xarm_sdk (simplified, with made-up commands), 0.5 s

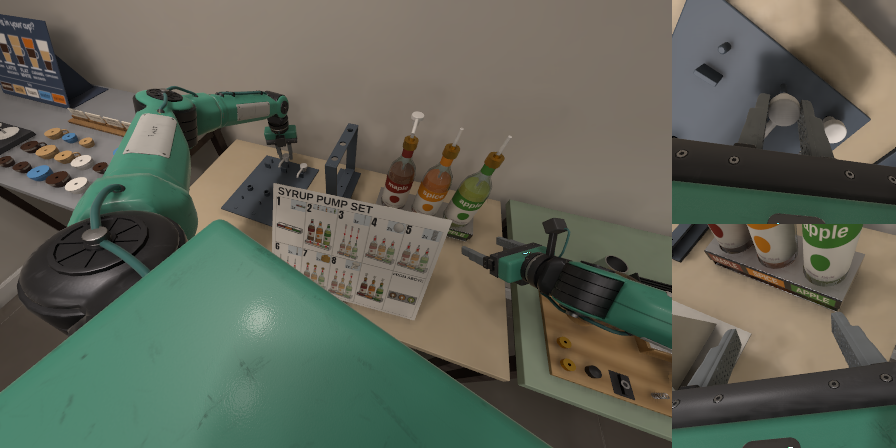R 568 -84 171, 49 61 -63, 78 -63 0, 90. L 631 649 65, 1 -1 -100, 65 -76 1, 28. Base. Head 35 54. Camera 115 44 686, 47 33 -82, 57 -82 0
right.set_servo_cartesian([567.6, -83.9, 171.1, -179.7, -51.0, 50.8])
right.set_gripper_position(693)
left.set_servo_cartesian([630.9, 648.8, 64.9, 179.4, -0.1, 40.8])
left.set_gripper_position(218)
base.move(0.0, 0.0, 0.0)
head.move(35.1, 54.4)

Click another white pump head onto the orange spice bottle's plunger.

right.set_servo_cartesian([567.2, -84.3, 171.2, -179.6, -51.1, 50.8])
left.set_servo_cartesian([637.0, 613.0, 187.7, 179.4, 0.0, 40.8])
left.set_gripper_position(0)
base.move(-0.1, 0.0, 0.0)
